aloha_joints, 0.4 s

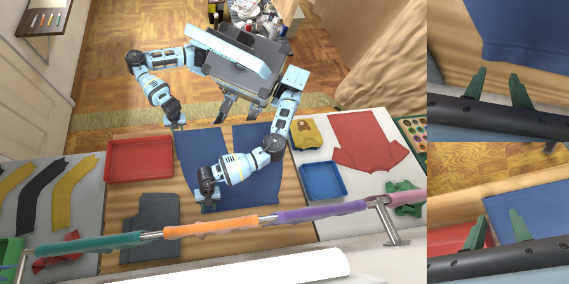R joints 132 49 -100 121 -87 85 -144, 442 -202 850, 1 -1 -100, -59 81 -1, 40. L joints 126 12 -104 58 72 -77 87, 726 154 837, 38 27 -88, -59 81 -1, 40. Torso joints 320. Base. Camera 843 219 1835, -39 -19 -90, -48 88 2
[2.205, 0.204, -1.821, 1.009, 1.256, -1.343, 1.516, 0.37, 2.306, 0.849, -1.746, 2.119, -1.515, 1.476, -2.513, 0.37, 0.320, 0.000, 0.000, 0.000]

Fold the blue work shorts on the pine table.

[2.188, 0.191, -1.822, 0.995, 1.246, -1.334, 1.523, 0.37, 2.280, 0.848, -1.757, 2.118, -1.546, 1.458, -2.510, 0.37, 0.320, 0.000, 0.000, 0.000]
